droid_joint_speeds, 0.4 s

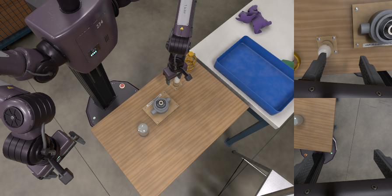R joints 3 146 6 105 -80 56 112, 382 -393 471, 0 0 -100, 0 -100 0, 110. L joints 103 43 -116 115 -71 1 137, 419 173 148, 0 -1 -100, -38 -93 0, 60. Torso joints 781. Base. Camera 637 -293 1095, -26 29 -92, 80 60 -4

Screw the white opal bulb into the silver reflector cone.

[0.00, -0.01, 0.00, 0.01, 0.01, -0.01, 0.01, 0.00, -0.09, 0.31, -0.18, -0.05, 0.15, -0.15, -0.13, 0.46, 0.005, 0.000, 0.000, 0.000]
